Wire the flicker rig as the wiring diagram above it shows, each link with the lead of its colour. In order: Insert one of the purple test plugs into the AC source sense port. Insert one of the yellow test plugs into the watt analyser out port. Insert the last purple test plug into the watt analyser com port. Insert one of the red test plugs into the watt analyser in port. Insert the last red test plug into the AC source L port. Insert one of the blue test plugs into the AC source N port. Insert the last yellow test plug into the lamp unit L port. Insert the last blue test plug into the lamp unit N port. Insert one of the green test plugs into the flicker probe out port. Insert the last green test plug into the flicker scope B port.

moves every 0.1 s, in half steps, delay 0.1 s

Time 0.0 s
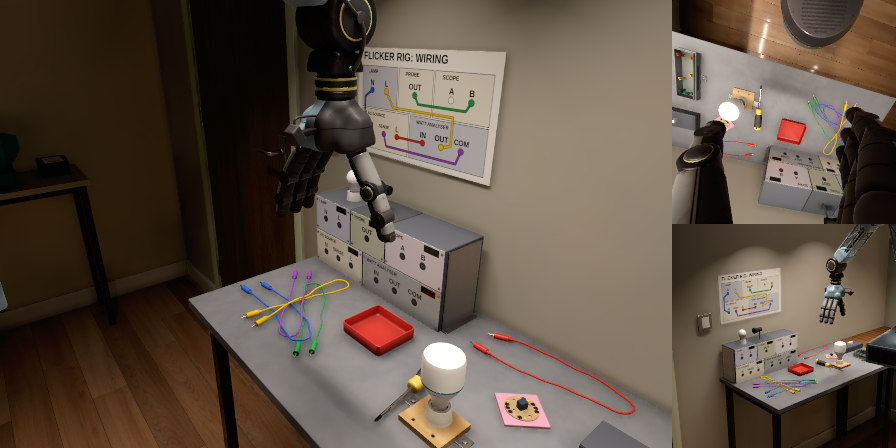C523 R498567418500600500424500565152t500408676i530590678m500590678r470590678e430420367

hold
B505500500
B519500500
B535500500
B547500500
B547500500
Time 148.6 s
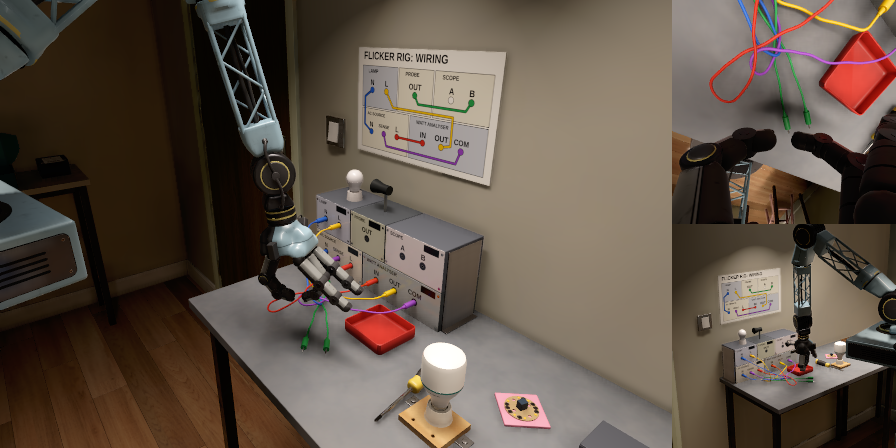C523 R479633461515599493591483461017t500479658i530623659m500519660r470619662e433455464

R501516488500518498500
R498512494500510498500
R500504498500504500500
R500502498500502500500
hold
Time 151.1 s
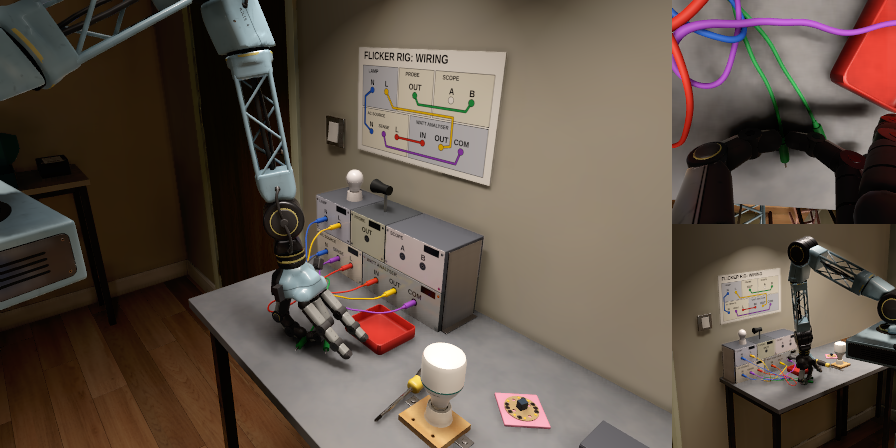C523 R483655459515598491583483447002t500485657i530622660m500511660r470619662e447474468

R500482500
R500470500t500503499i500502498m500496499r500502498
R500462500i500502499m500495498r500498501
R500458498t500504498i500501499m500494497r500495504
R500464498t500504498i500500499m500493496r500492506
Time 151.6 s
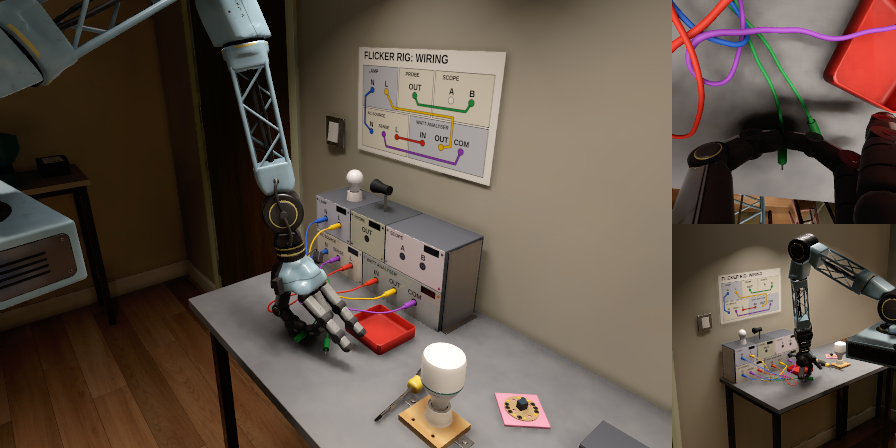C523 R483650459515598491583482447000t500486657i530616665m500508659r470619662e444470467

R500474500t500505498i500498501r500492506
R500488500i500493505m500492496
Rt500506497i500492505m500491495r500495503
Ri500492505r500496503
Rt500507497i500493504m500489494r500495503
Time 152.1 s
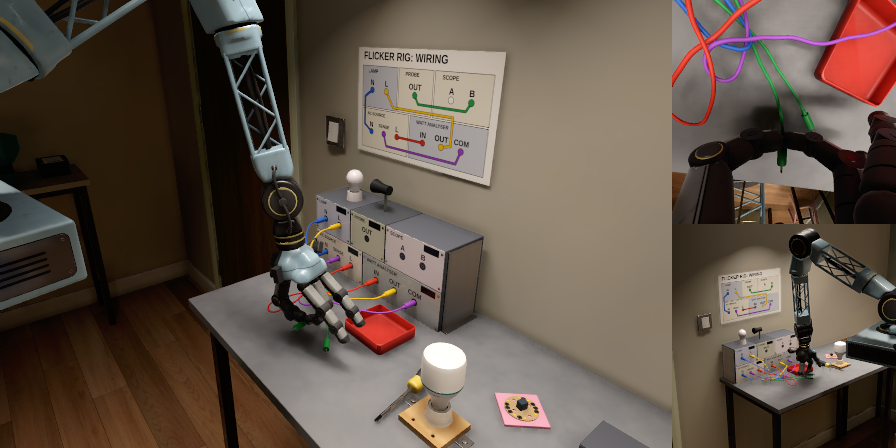C523 R483644459515598491583482447000t500487657i530611668m500508659r470610669e440466467

Ri500492504r500495503
R500498500t500508496i500492504m500488493r500497502
R500496502500498500500i500493504m500487492r500496502
R502492504500494500500
R502486506500486498500t500508495i500496502m500486492
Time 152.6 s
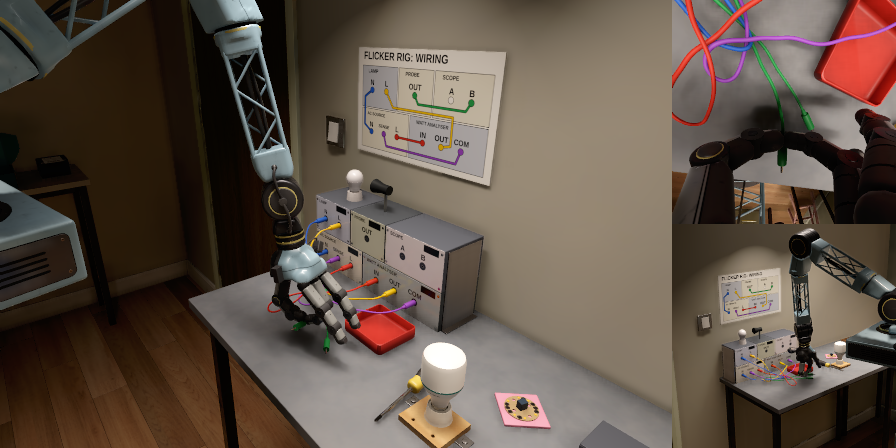C523 R483644459515598491583482447000t500488657i530599674m500508660r470604672e440465467

R505478510500480498500r500496502
R505470514500472498500
R507464518500466496500t500511494m500483489r500496502
R507460520500462496500m500482488
R507460520500460496500t500512493i500501500r500499500
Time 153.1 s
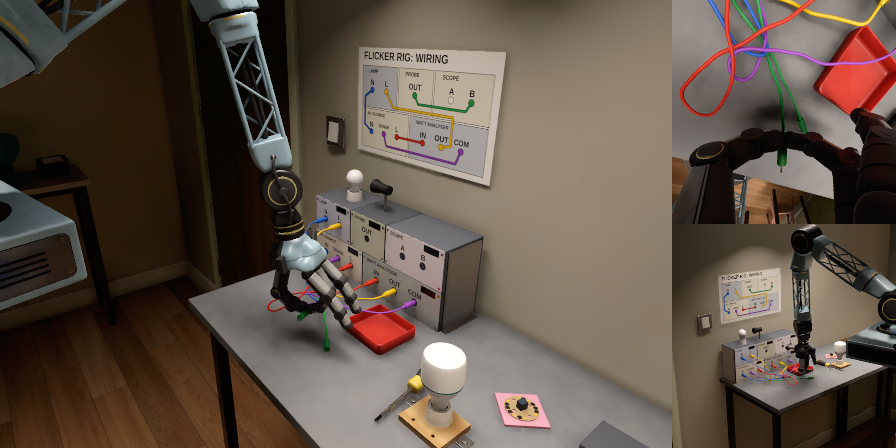C523 R484638462518598494591481464000t500488657i530595676m500508660r470598675e438460464

R509458519500460496500i500503499m500480487
R509460519500460496500t500513492i500504498r500503498
R510460521500460496500i500504498m500479486r500504498
R508464522500460496500t500514491m500478485
R507468520502460498500i500502499
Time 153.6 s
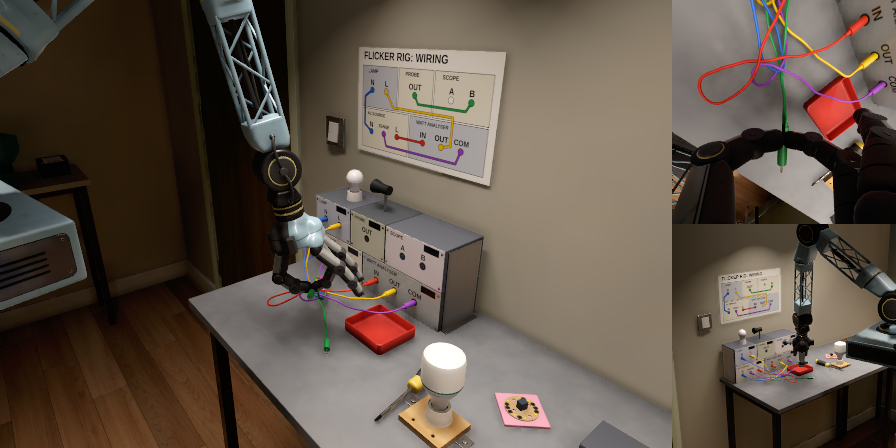C523 R486628467523597501597477498000t500488658i530599674m500508660r470599674e436451458

R509472519502458498500t500515491m500477484
R509476517502458498500
R509480519502460496500t500515490m500475483
R507484520504460496500t500516489i500499500m500474481r500499500
R507488520504460498500
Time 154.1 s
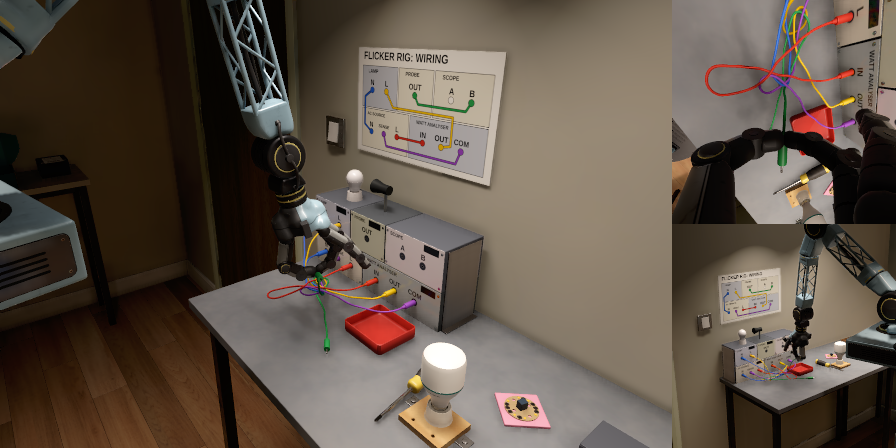C523 R489621472524597510591474532000t500488658i530601673m500508661r470601674e440445449

R511492517504460498500t500517488i500498501m500473480r500498501
R511494519504460498500
R509496519504460498500t500518488i500498501m500472479r500498501
R509498519504460500500
R509500519504460500500t500519487i500497501m500471478r500498501
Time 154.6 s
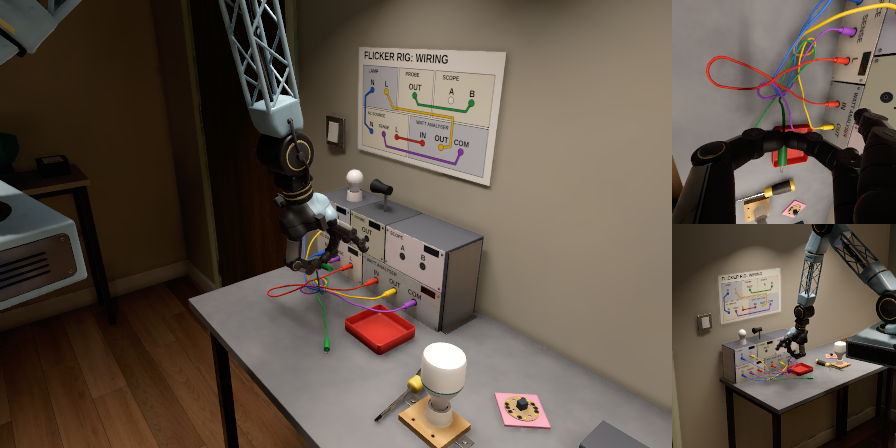C523 R491619477522596520574471561000t500489658i530599674m500508661r470599674e449444439

R511500519506460498500m500470477r500498501
R509500519506458498500
R509500519506458498500
R511500519504460500500t500519486i500499501r500498501
R511502519504460500500
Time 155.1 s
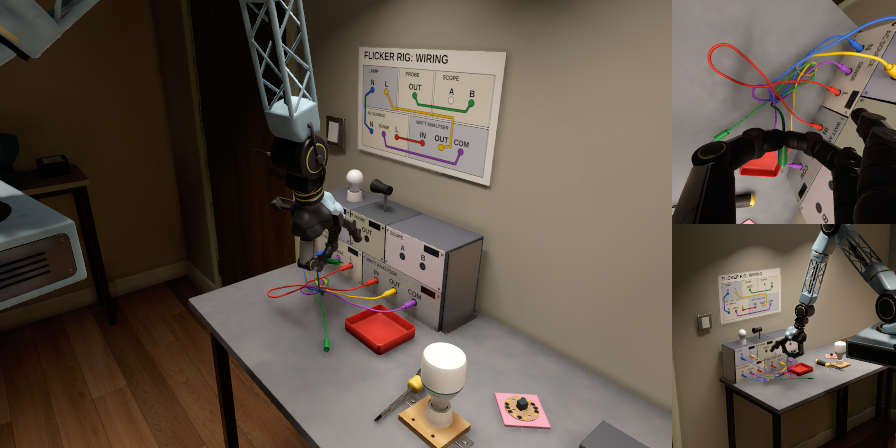C523 R493619482515594530547467582000t500489658i530596675m500509661r470596675e461447426

R509502519504460500500
R510502521506460500500
R510500521506460502500
R509502519506460502500
R511502519504462502500
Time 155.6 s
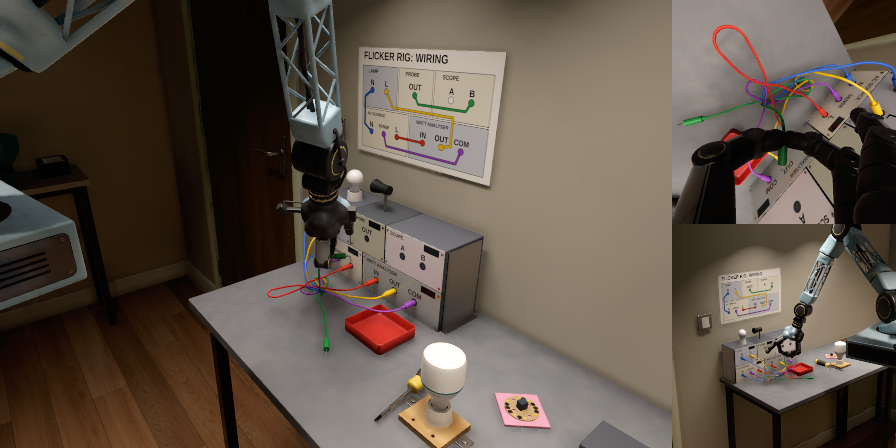C523 R495620487504593536516464592000t500489658i530595676m500509661r470595676e475454410

R509502519504462500500
R512502521506462502500
R511502519506460502500
R513504519506462502500
R510502521504462502500
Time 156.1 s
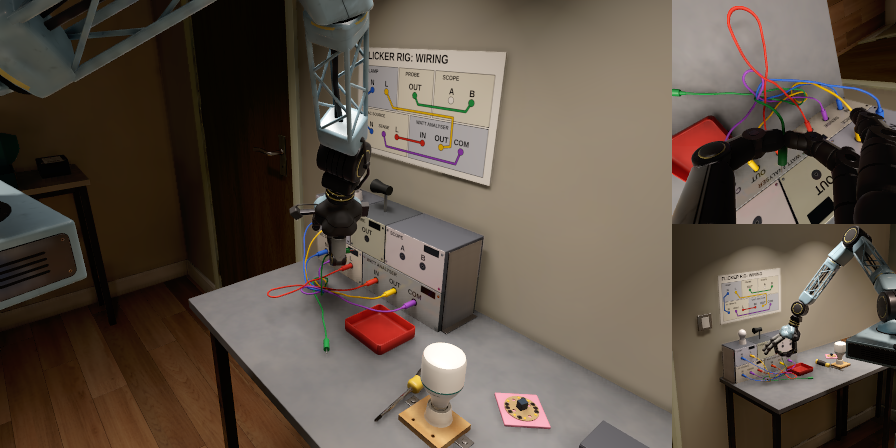C523 R498620492491592538485461591000t500489658i530595676m500509661r470595676e489468393

R508504524504462502500
R512502521504460502500
R511502519504462502500
R512502521504464502500
R516504525504472502500
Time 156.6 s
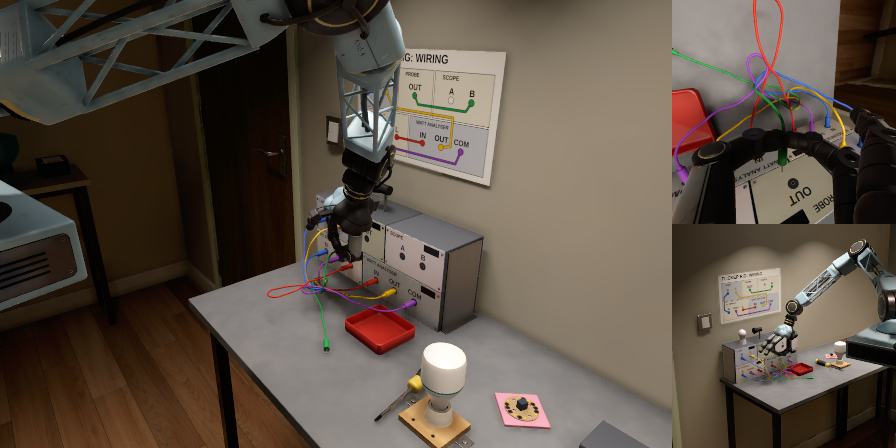C523 R501620497477591535456458579000t500489658i530595676m500509661r470595676e497486385

R524506526502480502500
R524506522
R517504517
R509502507t500518487i500499500m500471478r500499500
R504500502t500515490i500496501m500476483r500496502
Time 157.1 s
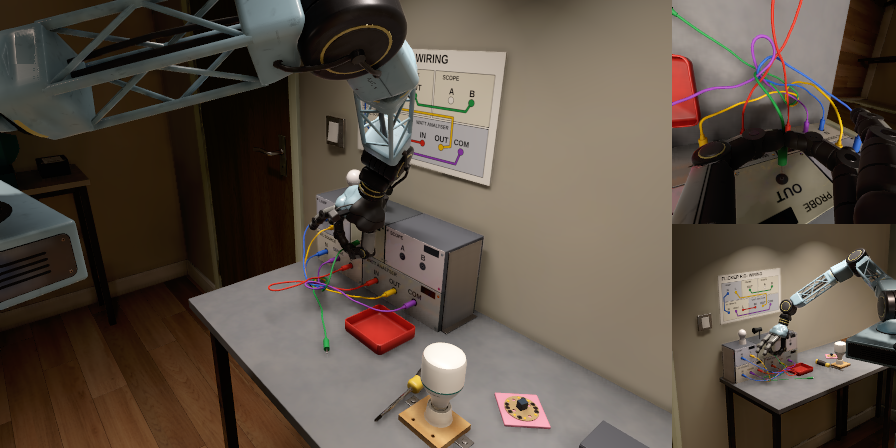C523 R505622502471590533445456571000t500489658i530595676m500509661r470595676e500496387

Rt500512493i500494502m500481488r500494502
Rt500509494i500497501m500484490r500497501
Ri500501500r500501500
R500500502i500503499r500503499
R502498504
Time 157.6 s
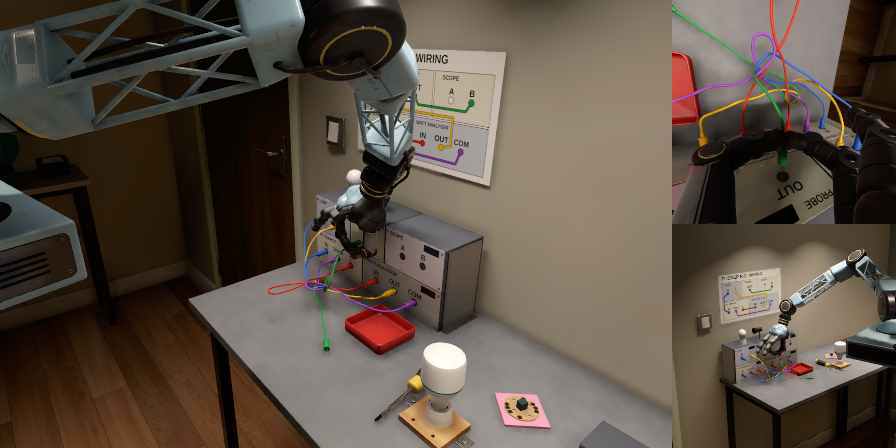C523 R506622503471590533445456571000t500489659i530591678m500508661r470591678e500497387

R504498504
R506496504t500510494i500502499r500502499
R506500506
R505502508
R505506510
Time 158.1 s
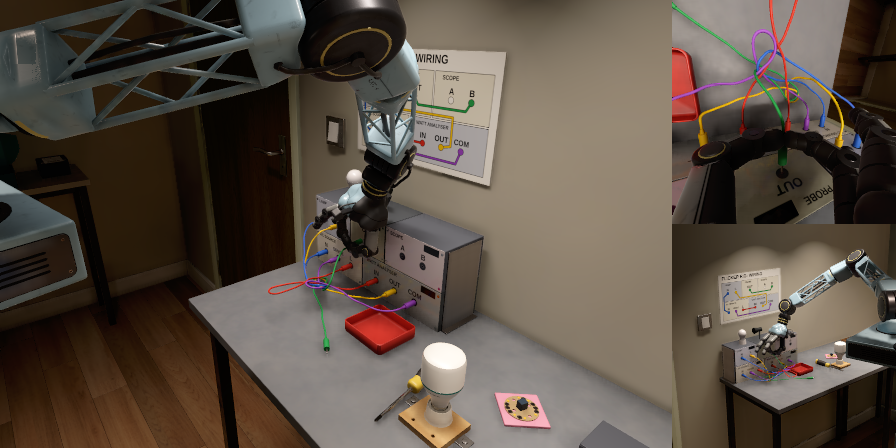C523 R507621504471590533445456571000t500489659i530594676m500508661r470593677e500497388

R505506508
R506504506
R506502506
R506498504
R504494502502498498500
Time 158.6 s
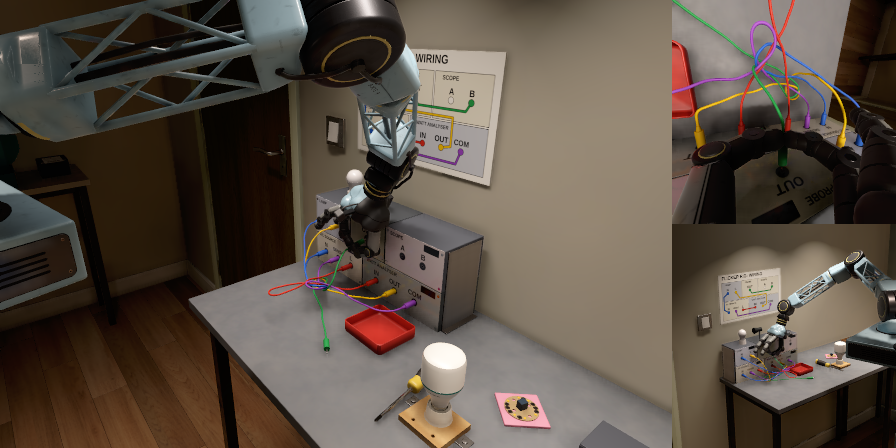C523 R508622505471590533445456571000t500489659i530594676m500508661r470594676e501499390

R506490500t500512492m500481487
R508488501502498498500t500513491m500478485
R512488503502498496500t500515490m500476483
R512488505504498496500i500502500r500502499
R512490505504498496500i500503499r500503499
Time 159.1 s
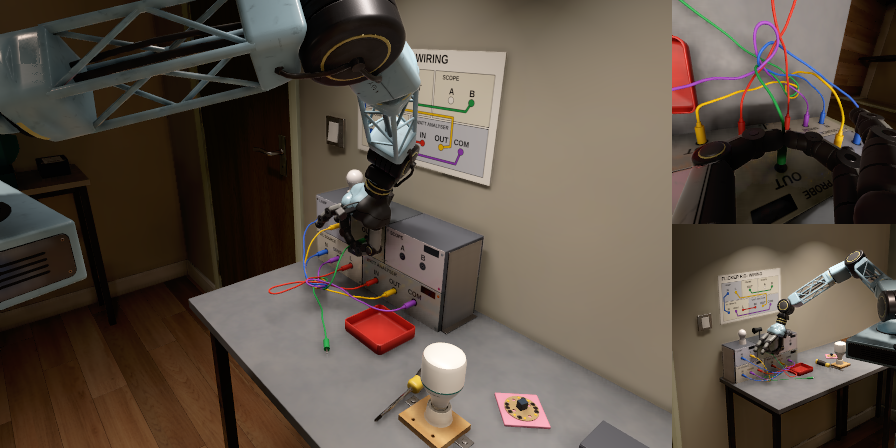C523 R509621506472590533443456570000t500488659i530594676m500508661r470594676e500498389

R515492507504498496500t500516489i500504498m500475482r500504498
R517492509504498496500t500517488m500474481r500504498e502504494
R519490509e502504494
R514490505t500518487m500473480e502504496
Rm500472479e500498498
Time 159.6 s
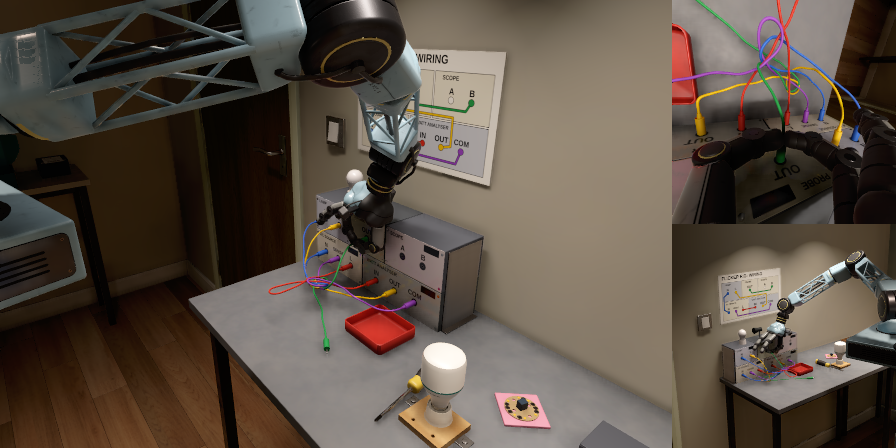C523 R511620506472590534441456568000t500488660i530599674m500508662r470599674e501499388

Rt500519486m500471478r500499500
R512494505i500499501m500471477r500499501
Rt500520485i500498501m500470476r500498501
hold
R513494507
R513496507t500521484i500498501m500469475r500498501
R513498507
R513498509
R511500509
R511502509
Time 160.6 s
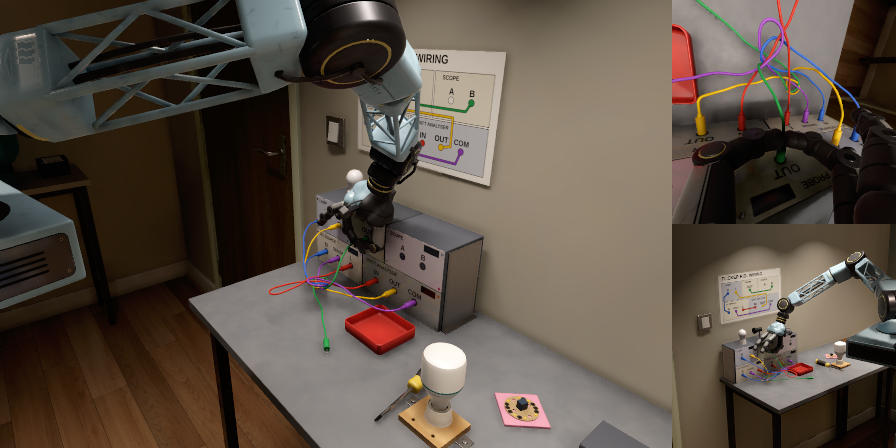C523 R511620506472590534441456568000t500488660i530596676m500508662r470596676e501499388

R506502506
R504500504
R502498500
R500498500
hold
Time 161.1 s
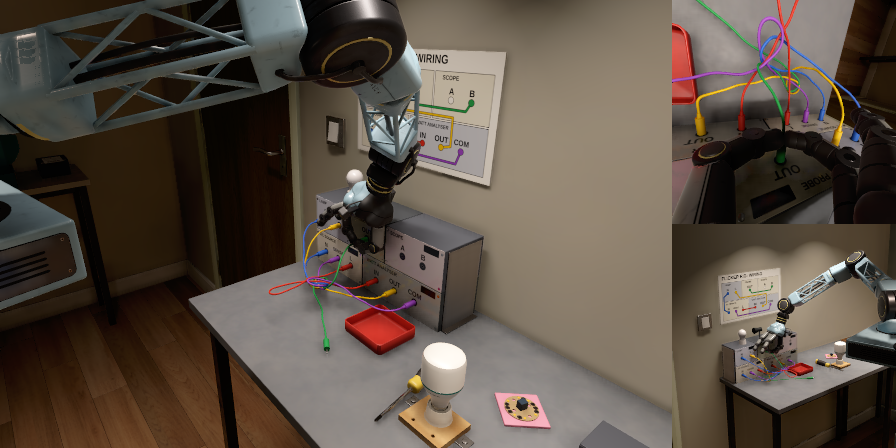C523 R511620506473590535441456568000t500488660i530595676m500508662r470595676e501499388

R500498500
Rt500518487i500497501m500472480r500497501
Rt500515489i500493503m500477484r500493503
Rt500512492m500482488
Rt500510493i500499500m500485490r500499500
Rt500503495i500515493m500494494r500515493
R502498500t500495498i500522489m500505497r500522488
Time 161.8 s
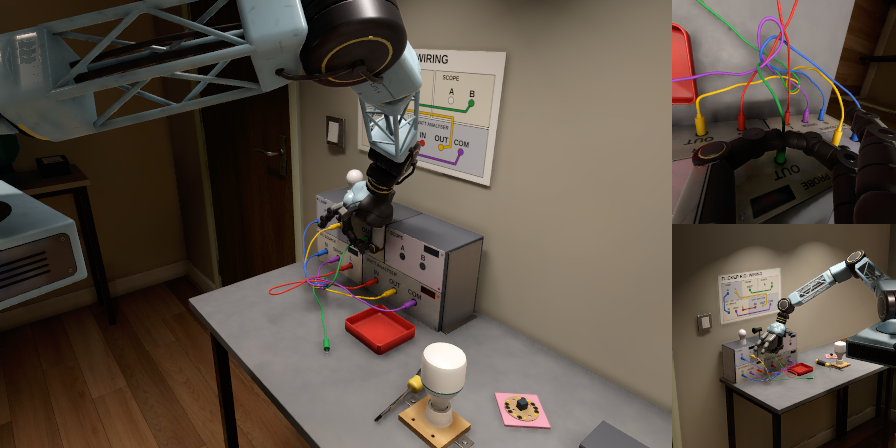C523 R511620506473590535441456568000t500488660i530590678m500508662r470590678e501498388

Rt500493499i500529482m500509498r500529482
R502494498t500493500i500522484m500510500r500519487
R500490494t500494500m500506501r500514489
R497478486t500498500m500501501
R492466472t500498499m500502500r500504497
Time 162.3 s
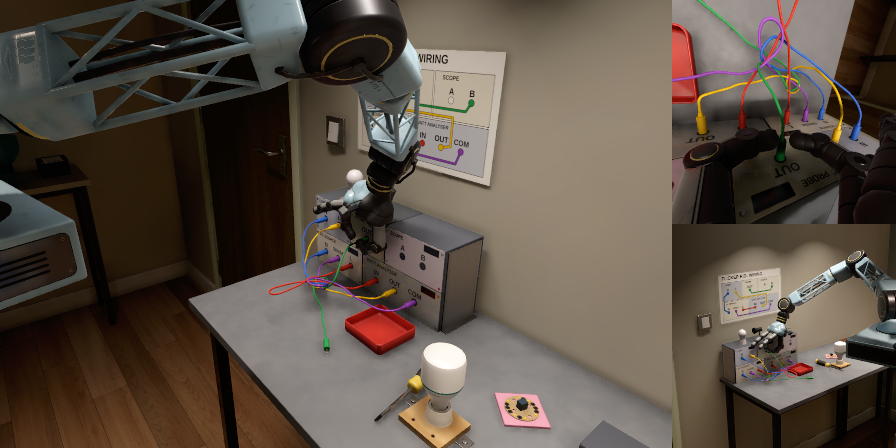C523 R511619506473590535441456567013t500481658i530622659m500517660r470621660e500498387

R483462461500506500500
R477468452498518500500t500499500
R477478452496530500500
R483488457496538500500
R489494463496540500500
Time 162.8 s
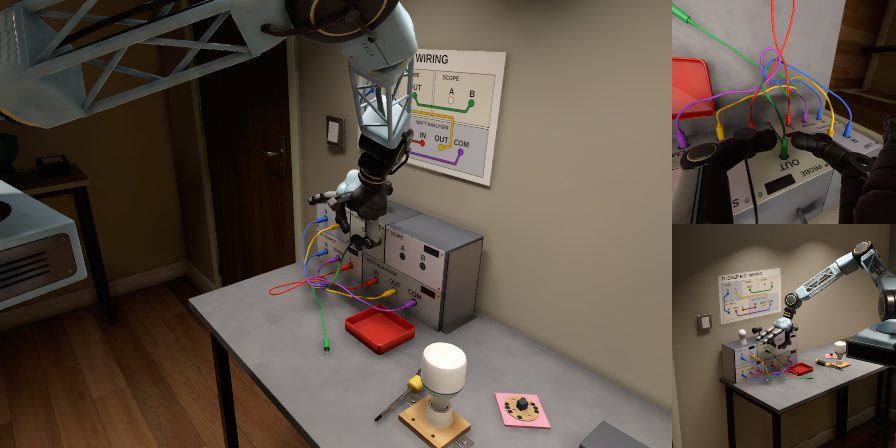C523 R507612497478590537448457574016t500479658i530624657m500519660r470625657e497484380

R492496465496540500500
R492494467496540500500
R490494467496540498500
R492494467496540498500
R490496467496540500500
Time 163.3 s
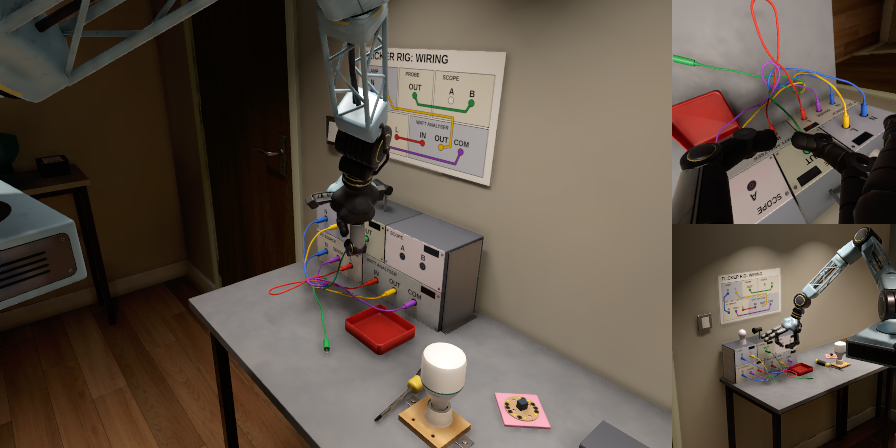C523 R505611488492592539478460589017t500479658i530624657m500519660r470625657e488466383

R492500467496542500500
R490502469494542500500
R490504471494540500500
R490506471494540500500
R492510468496540500500
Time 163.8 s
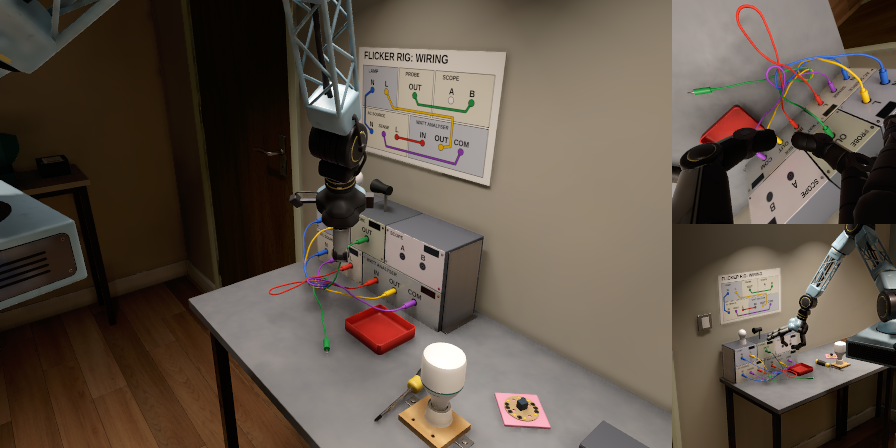C523 R503611480505593537511463592017t500479658i530624657m500519660r470625657e476450396

R490510471496540500500
R488514471494540502500
R490514473494540502500
R490518473494542502500
R490516475496542502500
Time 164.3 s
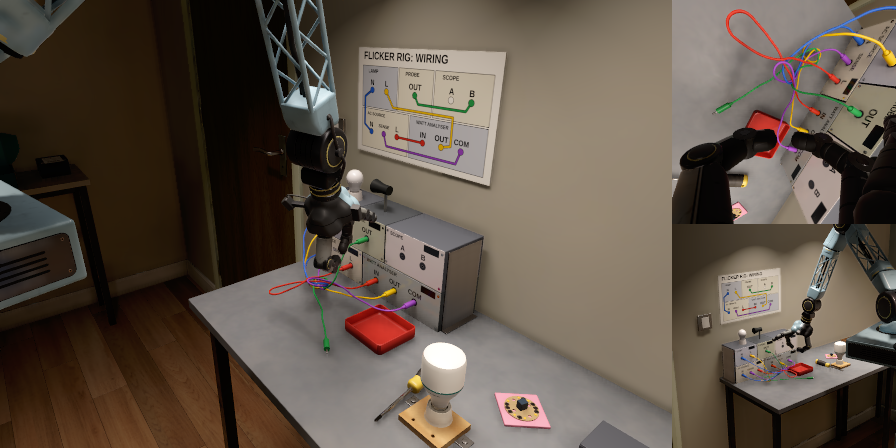C523 R501614472515594530543466584017t500479658i530624657m500519660r470625657e465443413

R488518473496540502500
R490518473496540502500
R490518473494540502500
R490518475494540502500
R488518477496540502500
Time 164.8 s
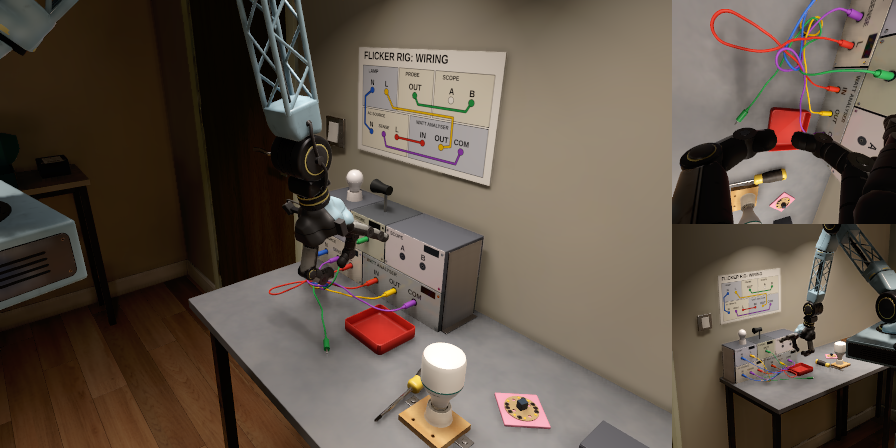C523 R498618465522595521571469563017t500479658i530624657m500519660r470625657e456442428

R490520479496542502500
R489522481496540502500
R489524485496540502500
R487526487498540502500
R487526491498540502500
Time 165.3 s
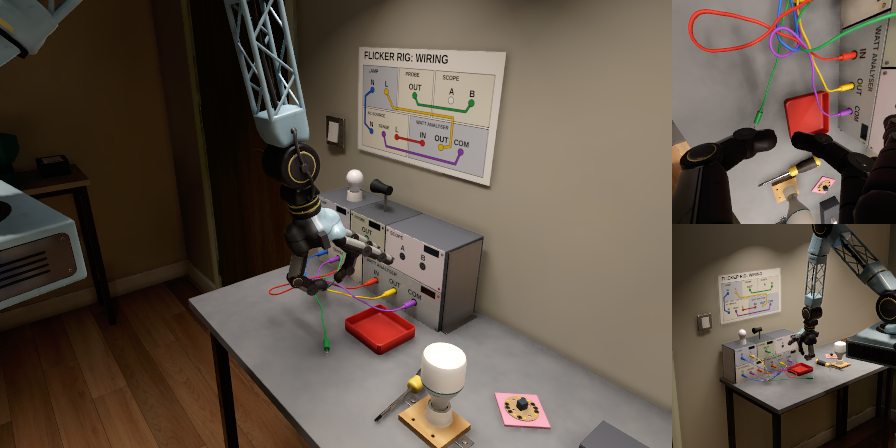C523 R496623460525596510589473535017t500479658i530624657m500519660r470625657e450446440

R487528493498538502500
R488530495498538504500
R490530495500540504500
R488530497500540504500
R486530497500538502500
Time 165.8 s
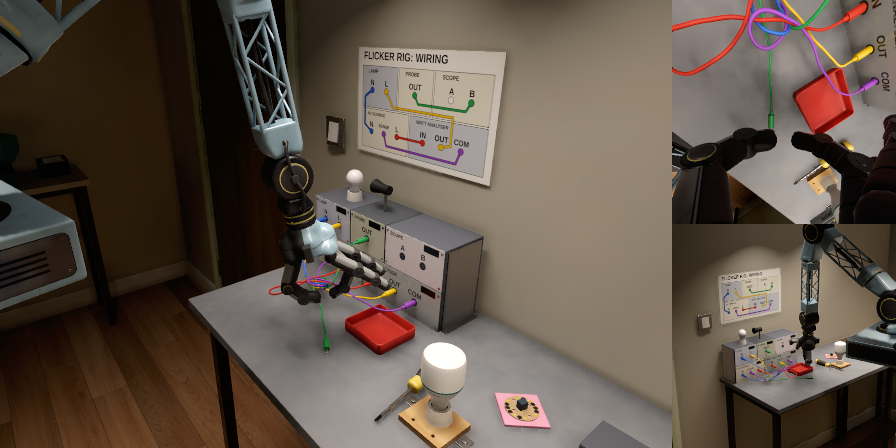C523 R493630458524597501597476503017t500479658i530624657m500519660r470625657e446452451

R488528497498536502500
R490526497500534504500
R492522497500530504500
R492516497500522502500
R494510498500514500500
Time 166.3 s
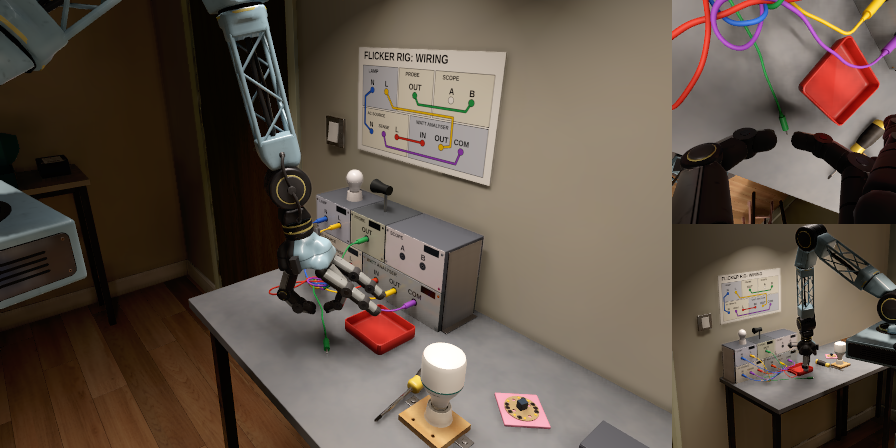C523 R490637457520598495594479472017t500479658i530624657m500519660r470625657e444459460

hold
R500502498500502500500
hold
hold
R504508502
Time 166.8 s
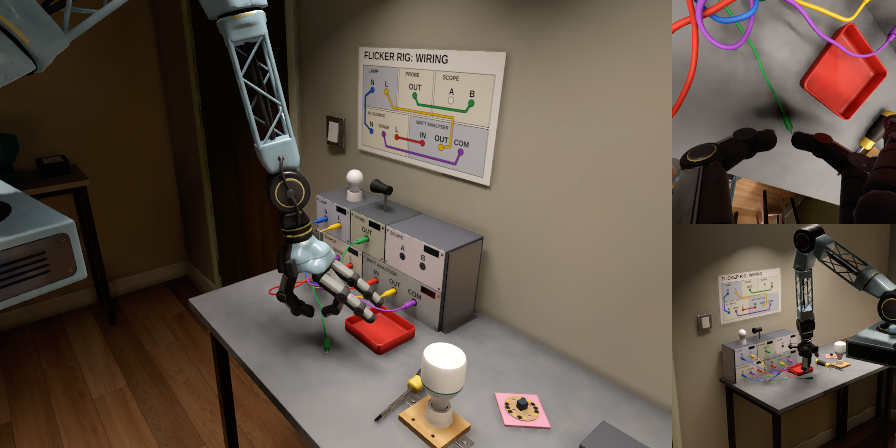C523 R489639457520598493592479466017t500479658i530624657m500519660r470625657e443460461

R508518501
R516534501
R520546501
R518556499
R512556501500500500500
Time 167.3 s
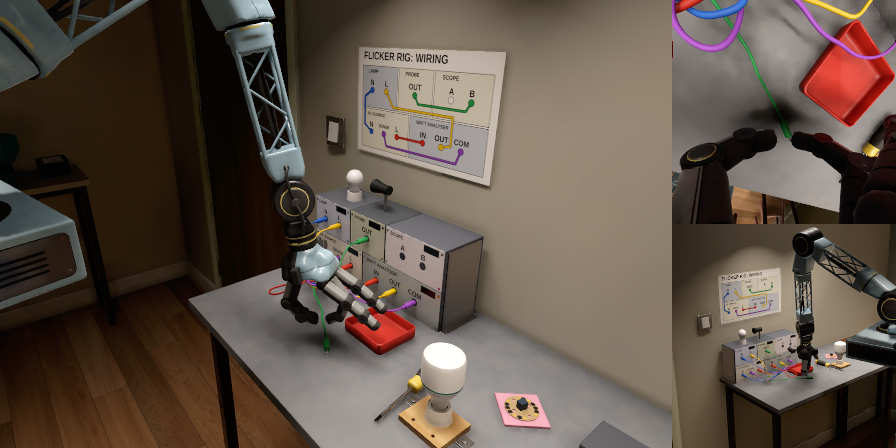C523 R492645457520598493592479466017t500479658i530624657m500519660r470625657e447466462

R506542502
R502526500t500502500m500498500
R500514500t500506500m500495500
R500510500
R500506500m500495500
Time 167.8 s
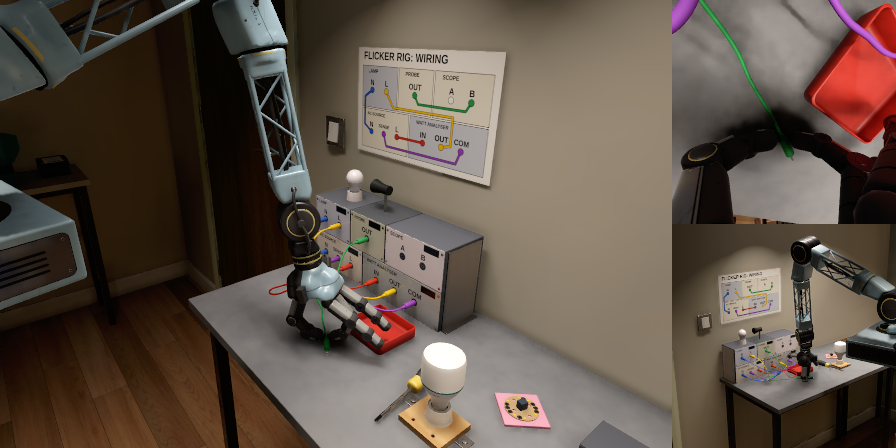C523 R493654457520598493592479466013t500481658i530624657m500517660r470625657e452475464

R500506500t500504500m500495500
Rm500495500
Rt500503500m500499500
Rt500505497i500498502m500490494r500497503
Rt500507495i500496504m500486491r500493506
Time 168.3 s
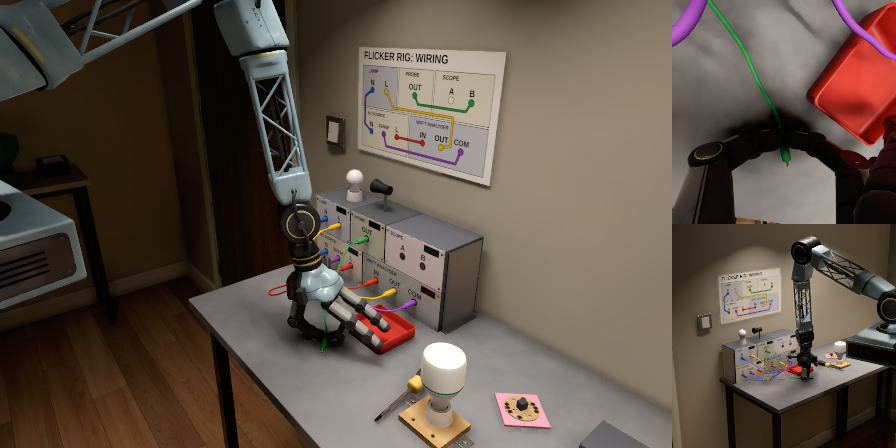C523 R493655457519598493592480466002t500486658i530624657m500512661r470625657e453475463

R502498498t500504497i500494505m500490494r500493506
R502490498t500506497i500492506m500489494
R502476500t500507497i500492506m500488494r500495504
R500466500i500492505m500488493r500494505
R498460500t500508496i500492505m500487493r500492506
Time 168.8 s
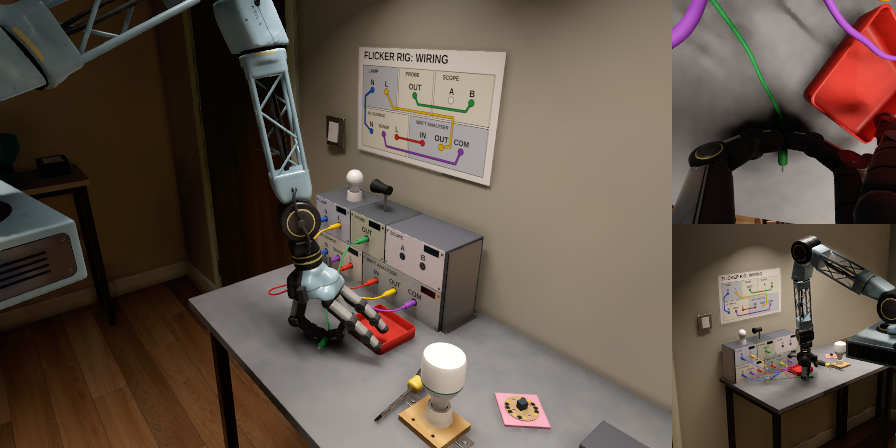C523 R494653457519598493592479466000t500487657i530616664m500509659r470617663e452473463

R500460500i500492505r500493505
R500470500i500493504r500496503
R502480500i500493504r500496502
R500492500i500493504m500486492
R500496500
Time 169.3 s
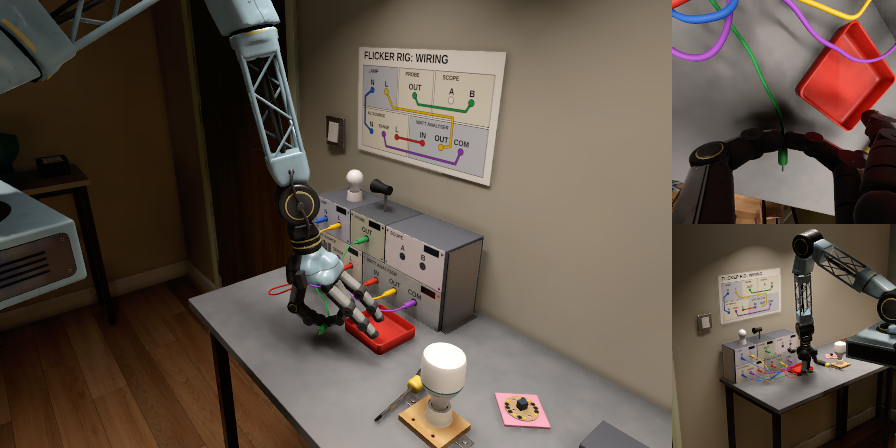C523 R493645457520598493592479466000t500487657i530605671m500509660r470609670e448466462

Ri500495503r500495503
Rt500509495i500495503r500493504
Ri500495503
R502498498
R502496498500496500500
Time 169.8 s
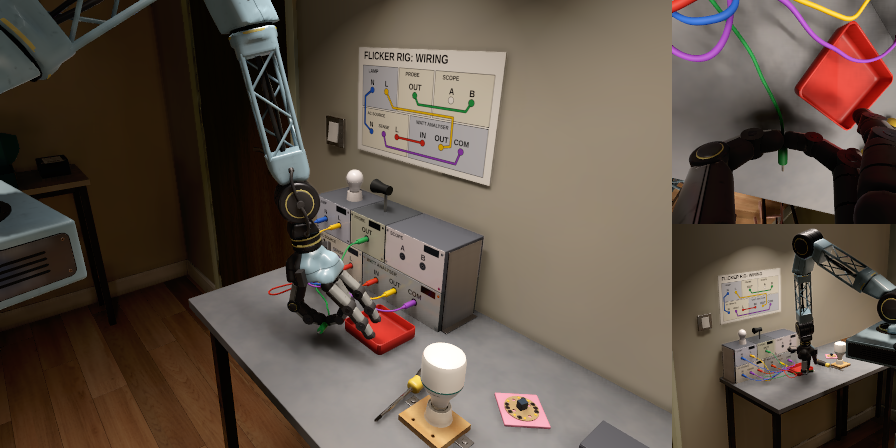C523 R493644457520598493592479466000t500487658i530597675m500509660r470601674e447466462

R506490494500490500500r500498501
R509482489500482502500
R515474483500476502500t500510494m500485490
R520466477500468502500t500512493m500482488r500499500
R522462474502464502500t500513492m500479486r500499500
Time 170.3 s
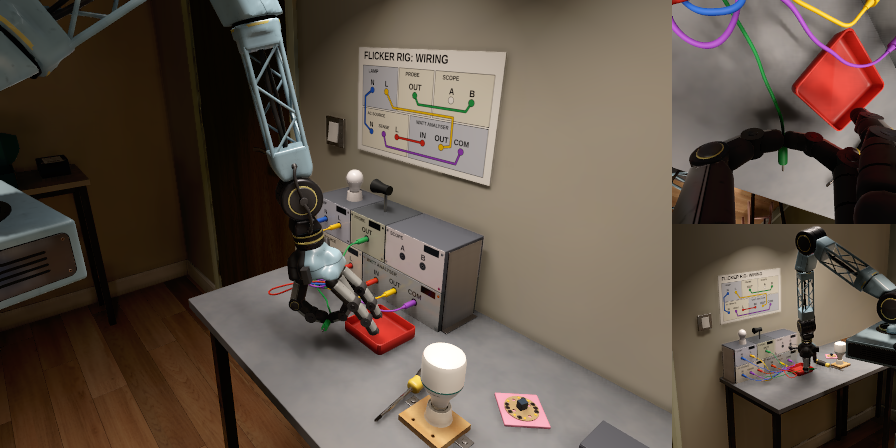C523 R495641455520598495595480477000t500488658i530595676m500509660r470598675e450462457

R522460474502460504500t500515490m500476483r500498500
R524464476500460504500t500517489m500474481r500497501
R527468480500458504500r500498501
R525472486500460502500t500518488i500501499m500473479
R527476486500460502500m500472479
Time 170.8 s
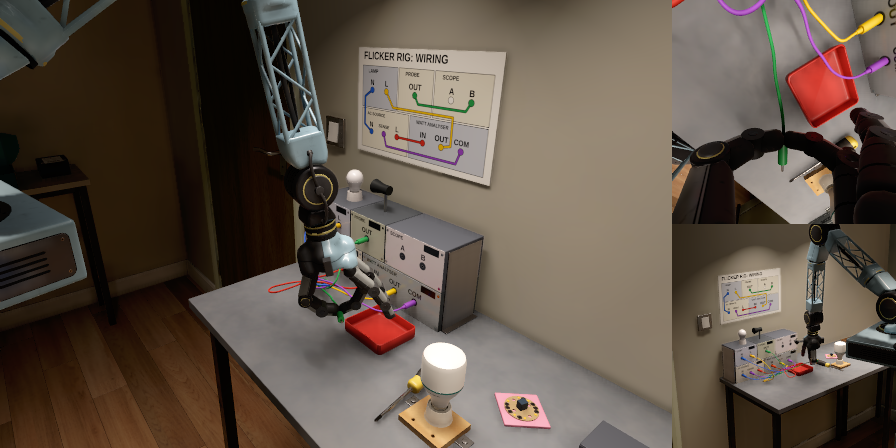C523 R501632450518598502598482510000t500488658i530595676m500509660r470595676e458453440

R528480492500460502500t500518487m500471478
R528484496500458504500
R526486496498458504500t500519487i500499501
R528486498498460502500
R526488502500460502500
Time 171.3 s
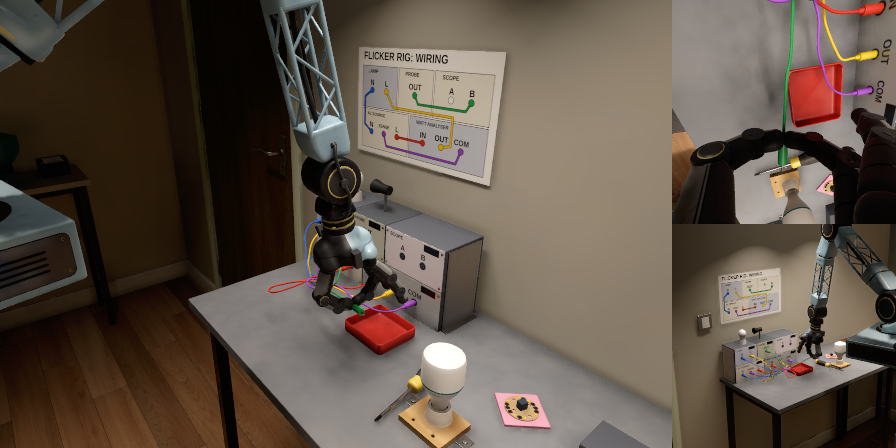C523 R508627448514599507588484544000t500488658i530596675m500509660r470595676e465450426

R528490500500460502500
R528490498500460504500
R528488500500460504500
R528488502500460502500
R528488500500458502500
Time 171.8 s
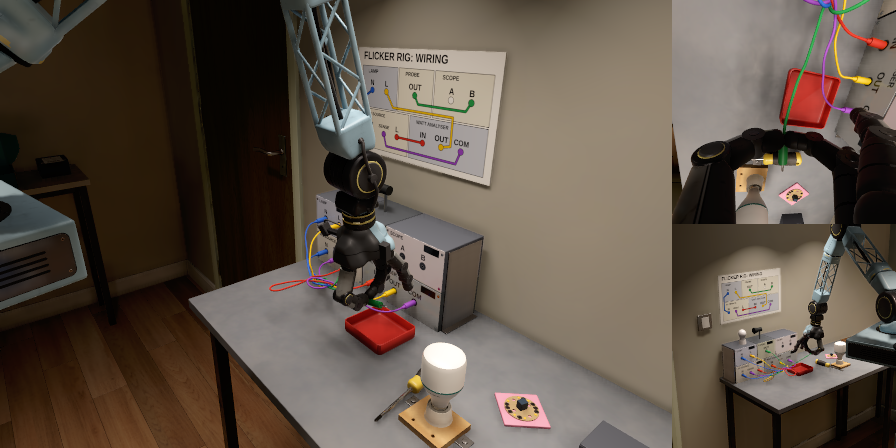C523 R514624448509599511568486572000t500489658i530595676m500509661r470595676e471450413

R526490502498458502500
R526490502498460502500
R524492504500460502500
R523492506500460502500e525520452
R519494509498460502500e523520460
